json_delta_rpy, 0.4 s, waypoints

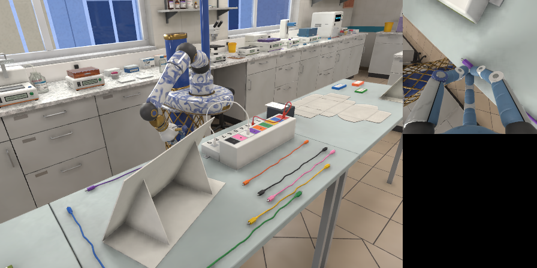R 321 -365 30, 0 57 -82, -1 -82 -57, 3, tips 0 -12 147, 8 5 147, -7 4 147. Base. Camera 1217 -991 593, -69 58 -42, 66 75 -4

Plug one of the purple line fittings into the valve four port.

{"arm": {"position": {"x": 0.5, "y": -0.1, "z": -5.1}, "rotation": {"roll": -20.6, "pitch": 0.1, "yaw": -0.2}, "thumb": {"thumb_x": 0.0, "thumb_y": 0.1, "thumb_z": 0.0}, "index": {"index_x": -0.7, "index_y": -0.3, "index_z": -0.3}, "middle": {"middle_x": 0.7, "middle_y": 0.1, "middle_z": 0.0}}, "base": {"forward": 0.0, "left": 0.1, "turn_left": 0.0}}
